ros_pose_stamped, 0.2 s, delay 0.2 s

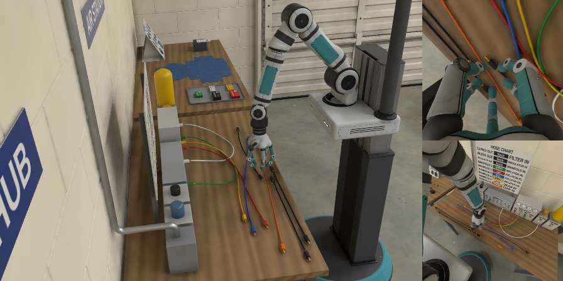R 432 73 74, 0 13 -99, 1 -99 -13, 45, tips 0 -30 146, 28 -10 147, 18 25 147, -18 24 147, -28 -9 147. Base. Camera 804 1659 1118, -9 -87 -49, -99 13 -5
pose: {position: {x: 0.4324, y: 0.0729, z: 0.0739}, orientation: {x: -0.998, y: -0.003, z: 0.001, w: 0.064}}
gripper: {position: 0.0448}
thumb: {thumb_x: 0.0000, thumb_y: -0.0304, thumb_z: 0.1462}
index: {index_x: 0.0284, index_y: -0.0095, index_z: 0.1467}
middle: {middle_x: 0.0179, middle_y: 0.0246, middle_z: 0.1467}
ring: {ring_x: -0.0181, ring_y: 0.0245, ring_z: 0.1467}
little: {little_x: -0.0285, little_y: -0.0094, little_z: 0.1466}
base: {forward: 0.0000, left: 0.0000, turn_left: 0.000}

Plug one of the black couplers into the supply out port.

pose: {position: {x: 0.4362, y: 0.0735, z: 0.0360}, orientation: {x: -0.994, y: -0.086, z: 0.007, w: 0.067}}
gripper: {position: 0.0449}
thumb: {thumb_x: 0.0000, thumb_y: -0.0307, thumb_z: 0.1468}
index: {index_x: 0.0290, index_y: -0.0099, index_z: 0.1467}
middle: {middle_x: 0.0180, middle_y: 0.0252, middle_z: 0.1467}
ring: {ring_x: -0.0181, ring_y: 0.0252, ring_z: 0.1468}
little: {little_x: -0.0289, little_y: -0.0096, little_z: 0.1466}
